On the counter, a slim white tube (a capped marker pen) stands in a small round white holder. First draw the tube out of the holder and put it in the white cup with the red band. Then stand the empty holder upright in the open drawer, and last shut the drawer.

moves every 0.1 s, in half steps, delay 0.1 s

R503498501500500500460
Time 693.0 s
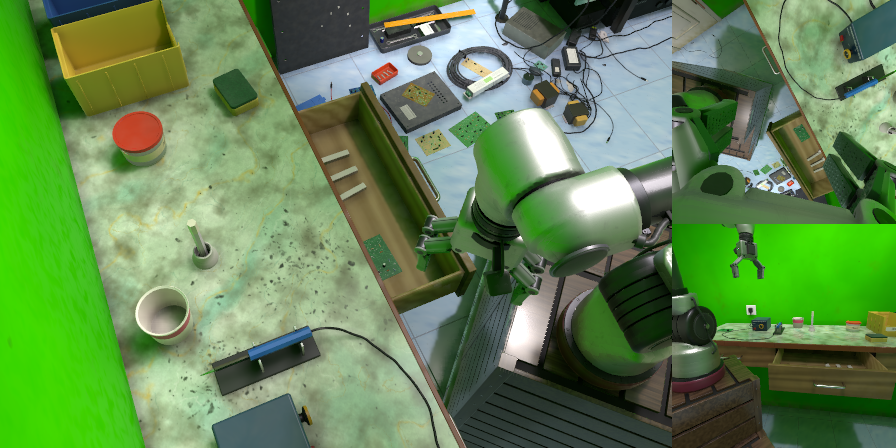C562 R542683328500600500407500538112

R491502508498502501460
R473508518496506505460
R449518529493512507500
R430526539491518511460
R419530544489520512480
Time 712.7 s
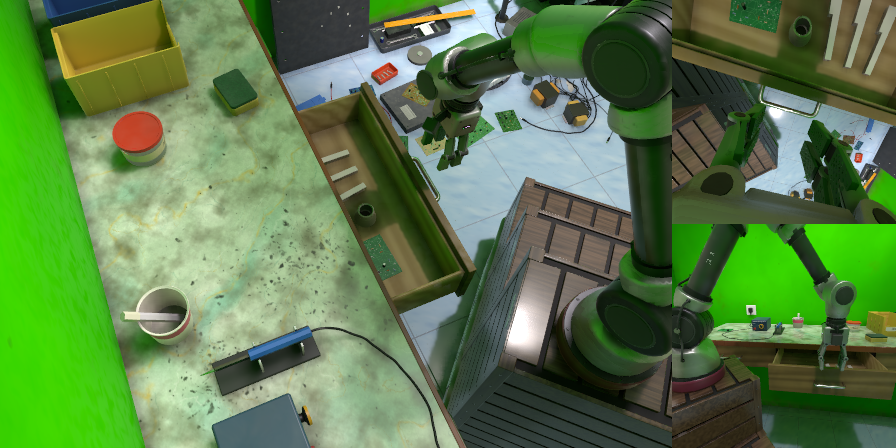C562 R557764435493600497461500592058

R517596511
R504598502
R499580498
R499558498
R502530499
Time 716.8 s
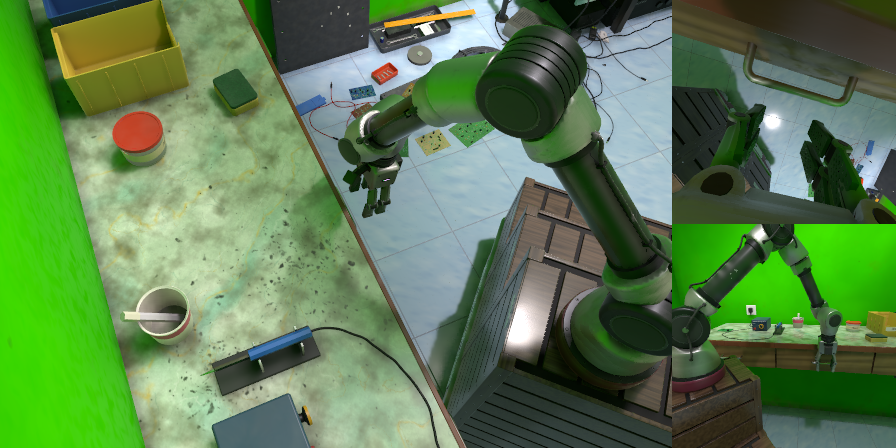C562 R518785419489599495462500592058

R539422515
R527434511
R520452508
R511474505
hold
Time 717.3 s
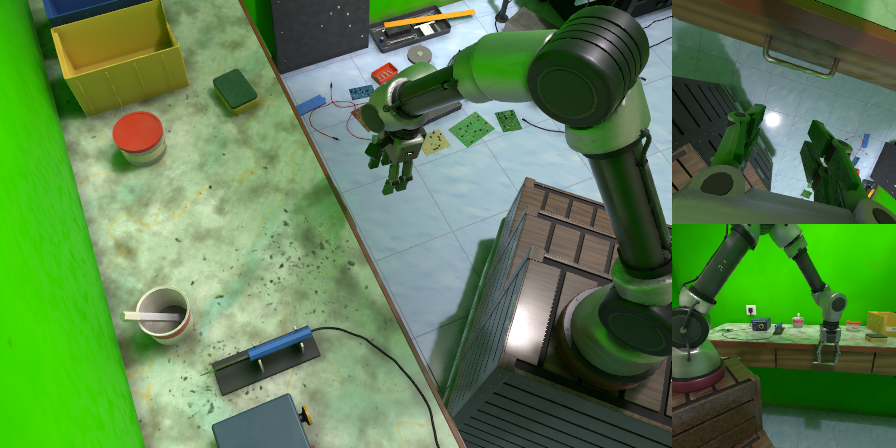C562 R526769423489599495462500592058

hold
hold
hold
hold
hold
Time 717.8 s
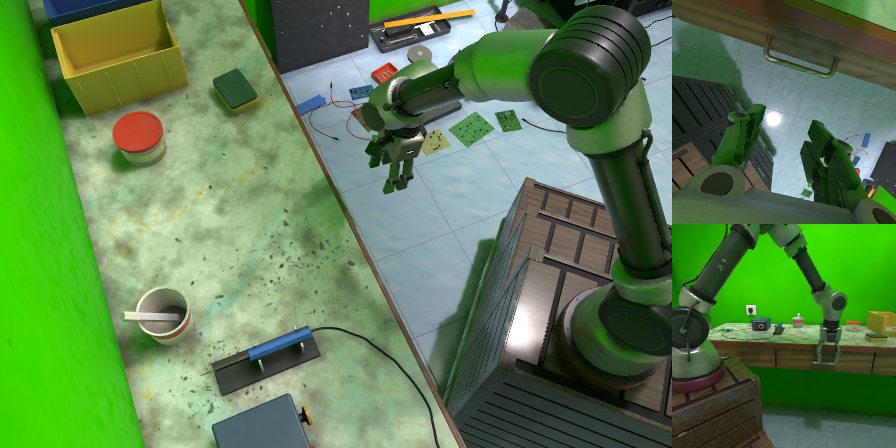C562 R526769423489599495462500592058

hold
hold
hold
hold
hold
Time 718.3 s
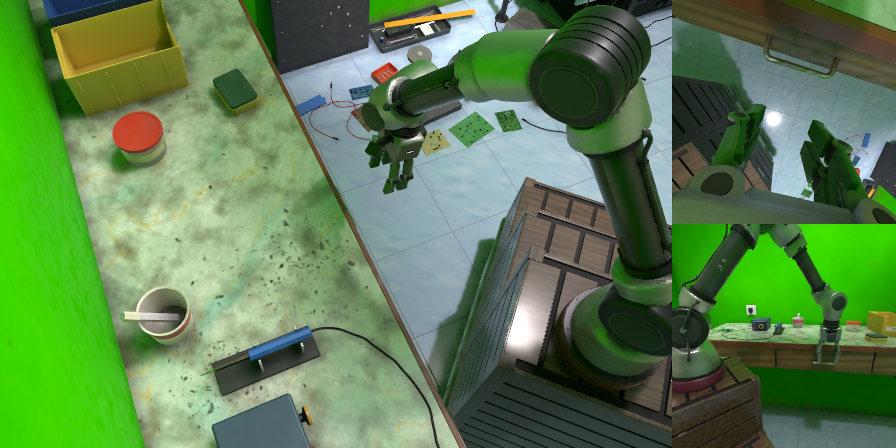C562 R526769423489599495462500592058

done
